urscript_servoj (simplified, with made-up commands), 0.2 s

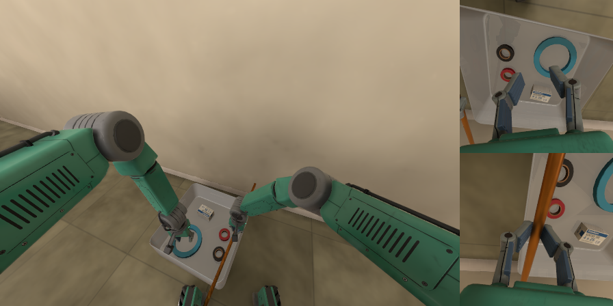R joints 70 -10 31 54 108 31 -90, 465 -32 225, 3 5 -100, 41 91 6, 14. L joints 93 -6 8 95 71 9 -65, 398 201 295, 0 0 -100, 0 100 0, 40. Torso joints 12. Base. Head 0 40. Camera 128 1 1025, 76 0 -65, 0 -100 0
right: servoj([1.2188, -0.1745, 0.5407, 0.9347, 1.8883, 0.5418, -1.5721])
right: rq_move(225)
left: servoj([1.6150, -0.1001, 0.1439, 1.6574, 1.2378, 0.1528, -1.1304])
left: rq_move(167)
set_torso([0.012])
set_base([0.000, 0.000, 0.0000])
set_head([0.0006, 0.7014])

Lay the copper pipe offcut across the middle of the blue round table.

right: servoj([1.3518, -0.1561, 0.5379, 1.1022, 1.8813, 0.5459, -1.4939])
right: rq_move(255)
left: servoj([1.6794, -0.0728, 0.2110, 1.7585, 1.1954, 0.2204, -1.0931])
set_torso([0.008])
